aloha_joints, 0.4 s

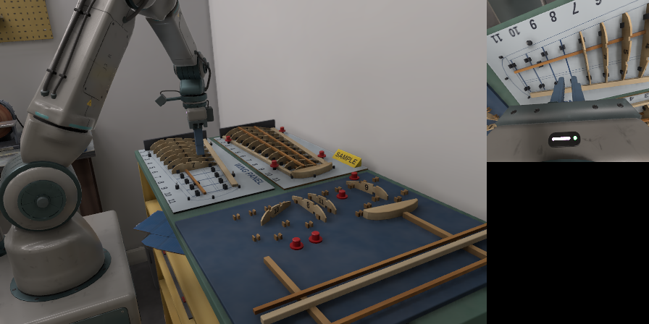R joints -7 28 43 108 -23 53 -107, 417 306 80, 0 0 -100, 20 98 0, 13. Torso joints 511. Base. Camera 161 -663 387, 34 88 -34, 92 -39 -7
[-0.118, 0.485, 0.754, 1.884, -0.408, 0.931, -1.873, 0.12, 0.511, 0.000, 0.000, 0.000]

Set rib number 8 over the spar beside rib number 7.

[0.037, 0.404, 0.692, 1.957, -0.325, 0.890, -1.813, 0.12, 0.511, 0.000, 0.000, 0.000]
